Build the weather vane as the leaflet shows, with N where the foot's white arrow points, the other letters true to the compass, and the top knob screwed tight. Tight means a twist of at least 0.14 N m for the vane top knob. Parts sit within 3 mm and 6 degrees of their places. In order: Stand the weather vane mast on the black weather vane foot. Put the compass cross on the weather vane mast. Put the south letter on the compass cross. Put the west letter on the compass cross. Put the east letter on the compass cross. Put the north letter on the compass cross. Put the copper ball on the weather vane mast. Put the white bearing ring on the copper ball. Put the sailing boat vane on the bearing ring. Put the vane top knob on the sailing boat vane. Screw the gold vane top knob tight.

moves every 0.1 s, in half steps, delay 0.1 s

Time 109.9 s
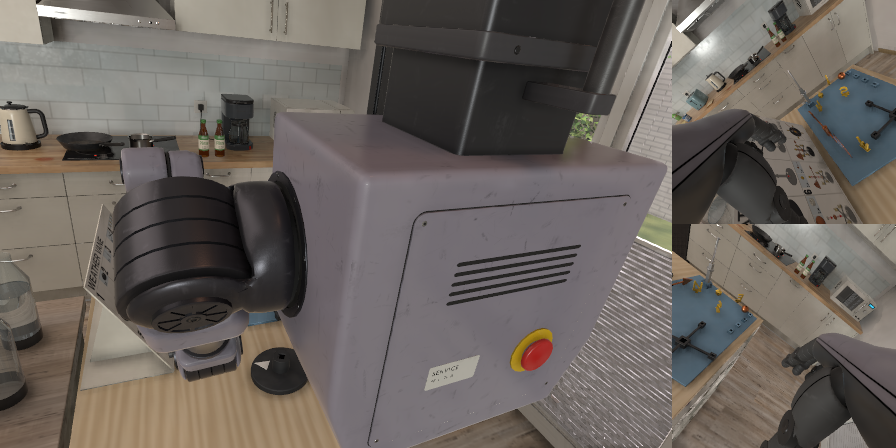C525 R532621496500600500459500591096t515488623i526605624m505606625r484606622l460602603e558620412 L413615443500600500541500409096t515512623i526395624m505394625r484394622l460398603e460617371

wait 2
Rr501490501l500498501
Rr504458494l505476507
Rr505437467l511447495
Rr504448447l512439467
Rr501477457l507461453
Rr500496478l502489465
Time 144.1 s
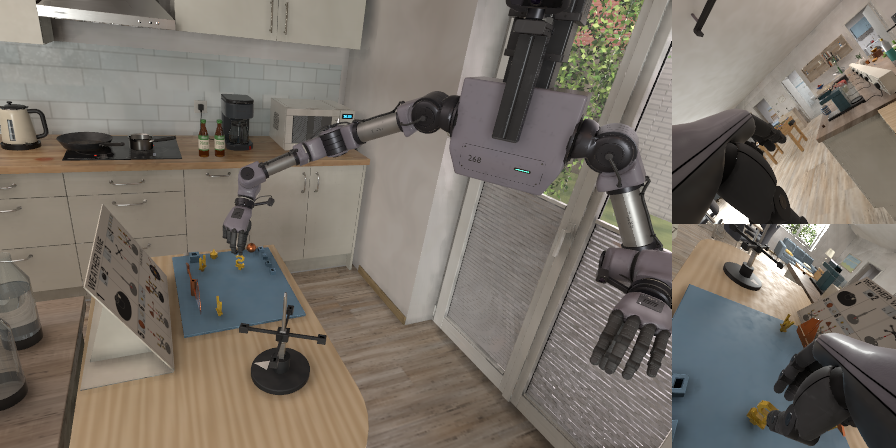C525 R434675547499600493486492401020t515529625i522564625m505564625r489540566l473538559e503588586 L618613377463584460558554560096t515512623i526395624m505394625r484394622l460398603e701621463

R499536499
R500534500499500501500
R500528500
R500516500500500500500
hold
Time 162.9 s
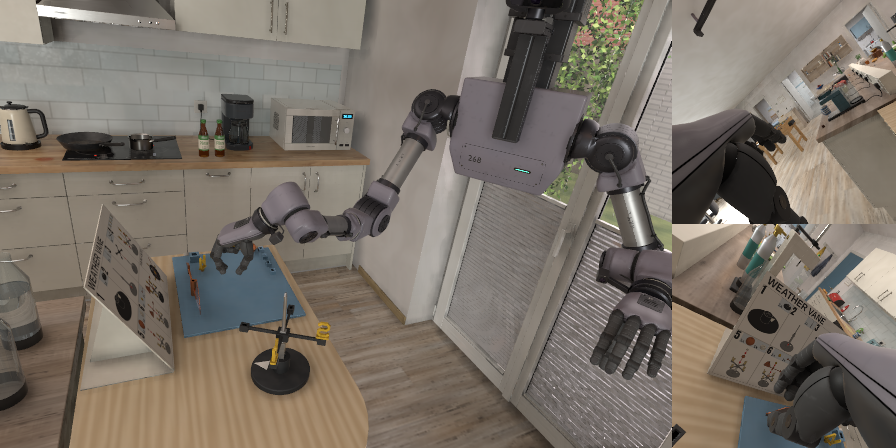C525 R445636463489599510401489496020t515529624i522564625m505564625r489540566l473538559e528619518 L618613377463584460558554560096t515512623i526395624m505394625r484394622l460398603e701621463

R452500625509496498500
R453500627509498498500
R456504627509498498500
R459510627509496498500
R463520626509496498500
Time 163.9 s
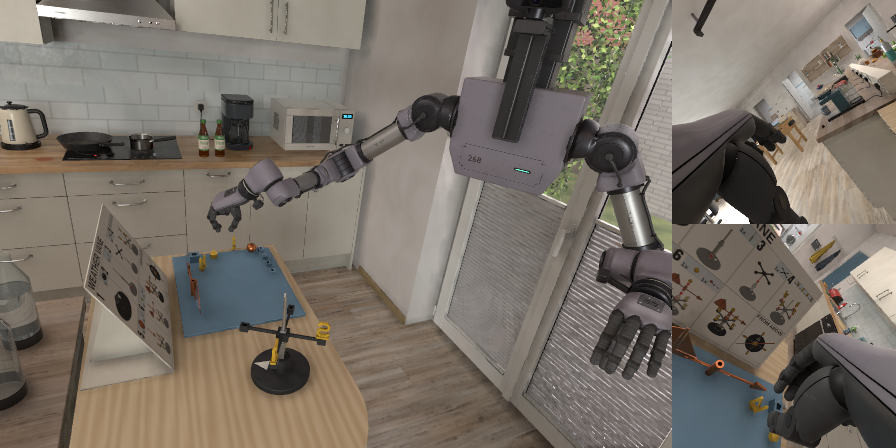C525 R426647530491597524401494489020t515529624i522564625m505564625r489540566l473538559e509596587 L618613377463584461558554560096t515512623i526395624m505394625r484394622l460398603e701621463

R486556624507498499500
R487556623506498497500
R487556620506498497500
R487556620507498499500
R488556608507498499500
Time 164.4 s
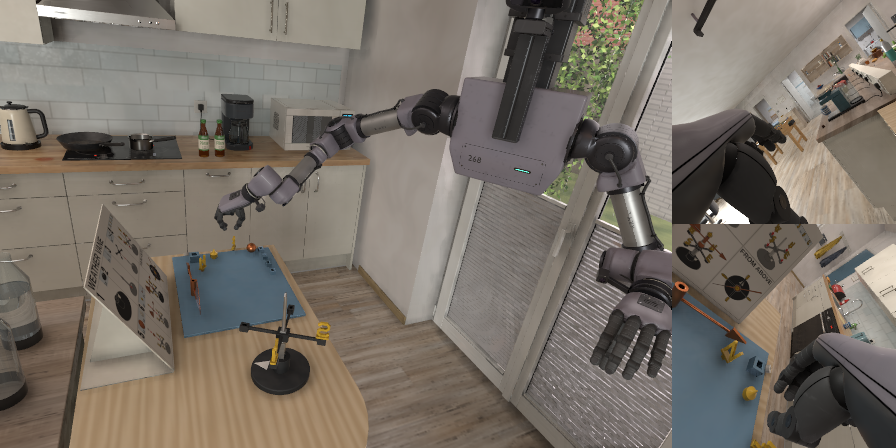C525 R422662563492595530401496486020t515529624i522564625m505564625r489540566l473538559e508579600 L618613377463584461558554560096t515512623i526395624m505394625r484394622l460398603e701621463

R490556596506498500500
R493554561503498500500
R499548525
R501530501
R500510497501500501500
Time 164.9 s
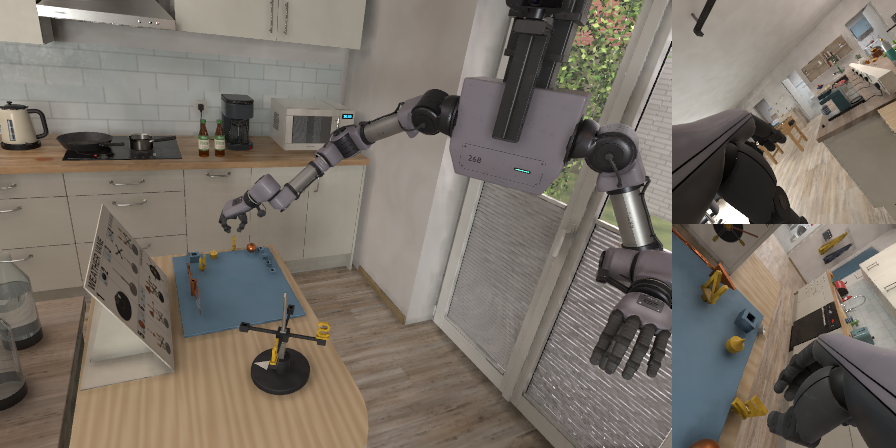C525 R421674580492594533401498484020t515529624i522564625m505564625r489540566l473538559e514589599 L618613377463584460558554560096t515512623i526395624m505394625r484394622l460398603e701621463

hold
hold
R500512500
R501524501
R503534500
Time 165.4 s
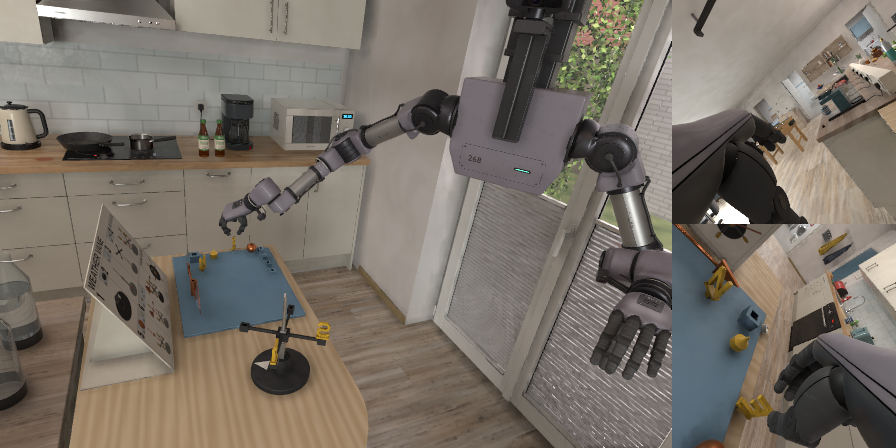C525 R420677580492594533401497484020t515529624i522564625m505564625r489540566l473538559e516595596 L618613377463584460558554560096t515512623i526395624m505394625r484394622l460398603e701621463

R500536500
R500534500
R500528500
R500516500
hold
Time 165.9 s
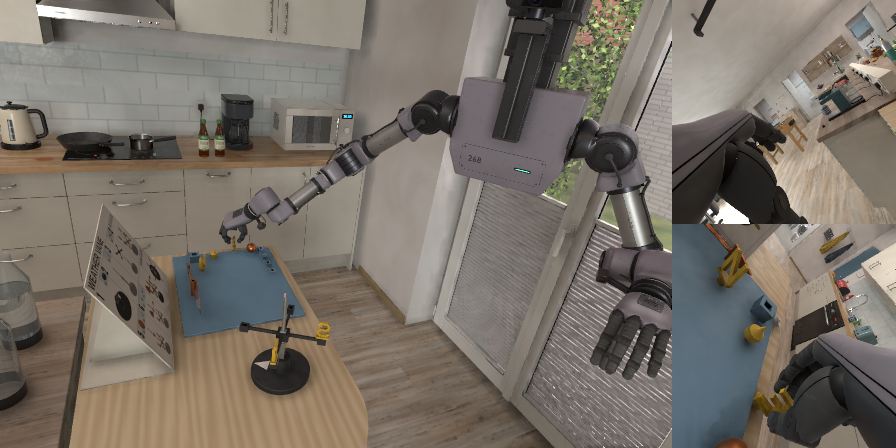C525 R421685580492594533401497484020t515529624i522564625m505564625r489540566l473538559e518603590 L618613377463584460558554560096t515512623i526395624m505394625r484394622l460398603e701621463

hold
Ri500498500m500498500
Rt500504501i500495500m500495500
hold
Rt500504500i499494500m500495500
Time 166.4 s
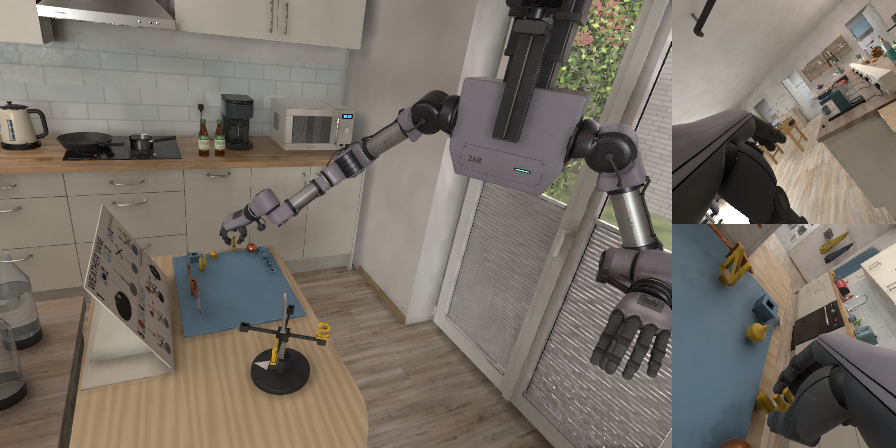C525 R421685580492594533401497484014t515531625i522560626m505560625r489540566l473538559e518603590 L618613377463584460558554560096t515512623i526395624m505394625r484394622l460398603e701621463

Rt500506500i499494500m500495500
Ri499494500m500495500
Rt500505500i499494500m500495500
Rm500495500
Rt501506498i500497498m500498499
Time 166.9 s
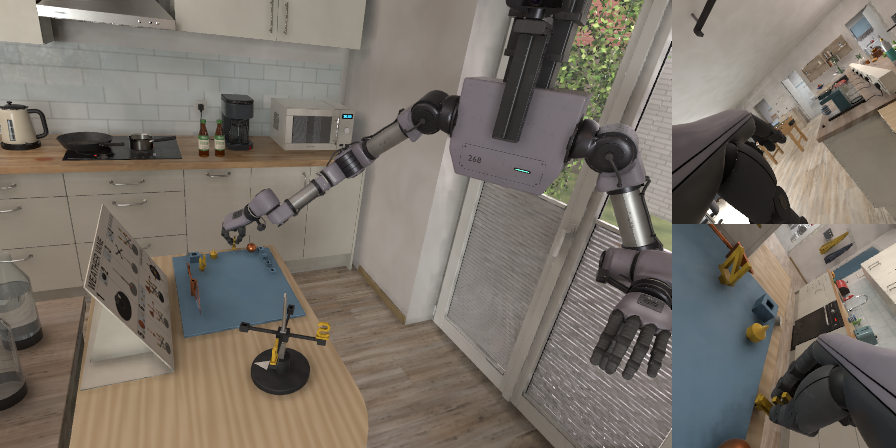C525 R421685580492594533401497484003t514536625i521554626m505554626r489540566l473538559e518603590 L618613377463584460558554560096t515512623i526395624m505394625r484394622l460398603e701621463

Rt502513496i500495497m500497497r500500498l500500498
Rt503519493i499492496m500494496r500500497
Rt502518493m500493496l500500497
R500498500i499490496m500492496r500500497
R500486500t501515494r500500497l500500498
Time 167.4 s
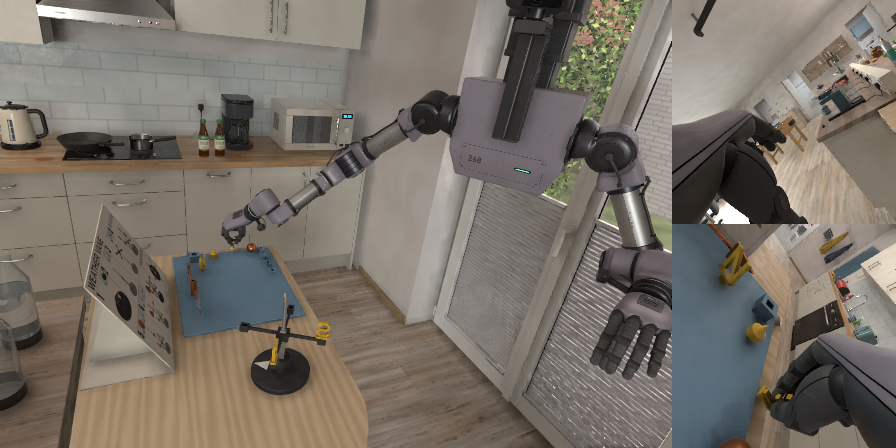C525 R421685580492594533401497484000t515539624i521554625m505554625r489540563l473538556e518602590 L618613377463584460558554560096t515512623i526395624m505394625r484394622l460398603e701621463

R500472500l500500498
R499458501r500500497l500500498
R499450501
R500454500r500501497l500501498
R500468497
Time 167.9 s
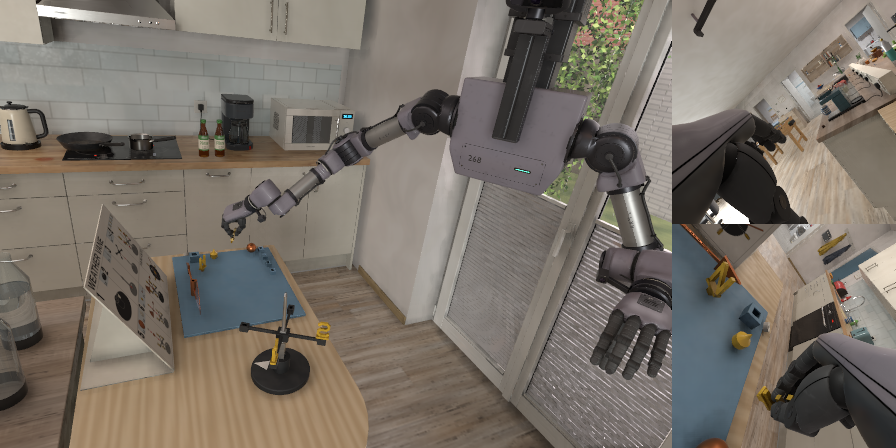C525 R421675580492594533401497484000t515539624i521553625m505554625r489540558l473538554e514591598 L618613377463584460558554560096t515512623i526395624m505394625r484394622l460398603e701621463

R501484499
Rr500501499l500501498
hold
hold
Rr500501499l500501499
B496494504
